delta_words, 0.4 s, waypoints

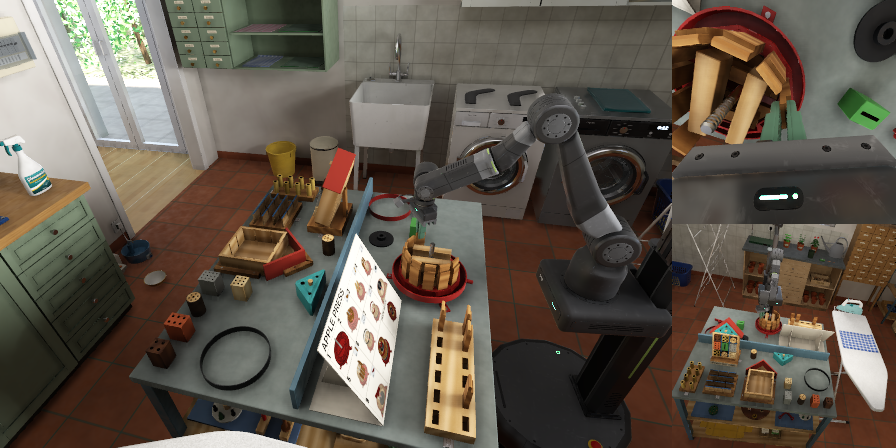R 257 826 1056, 0 100 0, -27 0 96, 7. Base. Camera 979, -2 59 81, 100 4 0

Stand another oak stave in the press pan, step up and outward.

R down 6 open 11 B500501500
